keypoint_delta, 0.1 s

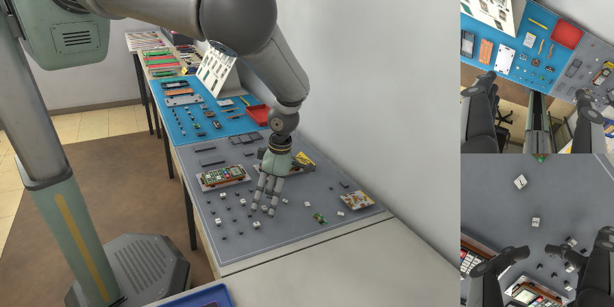R 129 526 586, 0 100 1, -44 1 -90, 21, tips 0 -20 128, 23 99 132, 0 19 131, -23 103 129. L -58 127 1157, 0 100 0, 65 0 -76, 126, tips 0 76 145, 23 -74 147, 0 -74 147, -23 -74 147. Base. Camera 557, 0 56 83, 100 0 0

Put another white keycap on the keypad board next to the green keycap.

R527510486505501492498501507t500499500i500504496m500500500r500500501 L500500501499500499499500499 B500500500
